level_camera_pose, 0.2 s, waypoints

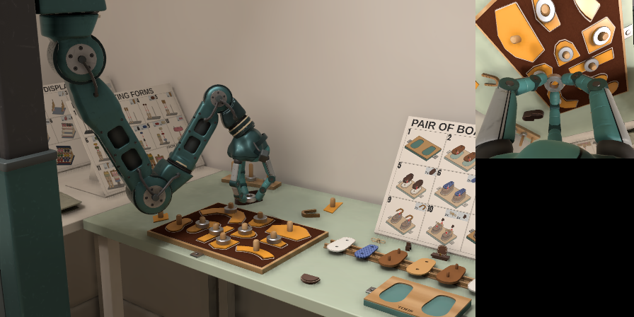R 20 490 1451, 0 100 1, -99 0 15, 28, tips 0 -23 152, 19 11 151, -19 11 152. Base. Camera 1349, 0 27 96, 100 1 0
R505623613500600501401500515028t500500500i500500500m500500500 B500500500

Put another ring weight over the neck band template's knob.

R507625596500600500406500533013t500510496i488493494m513493494
